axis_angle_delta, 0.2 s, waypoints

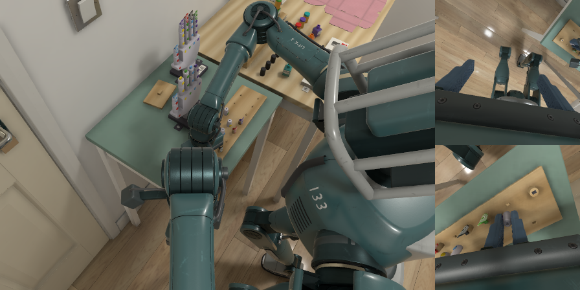R 377 -132 27, 0 0 -100, 60 80 0, 14. L 316 156 310, 0 0 -100, 0 -100 0, 110. Base. Camera 259 336 877, 9 -53 -84, -97 -25 5

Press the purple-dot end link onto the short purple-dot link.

right position: 0.0 0.0 0.1; rotation: 0.22 -0.88 -0.42 0.1; gripper: 0.0
base: 0.0 0.0 0.0
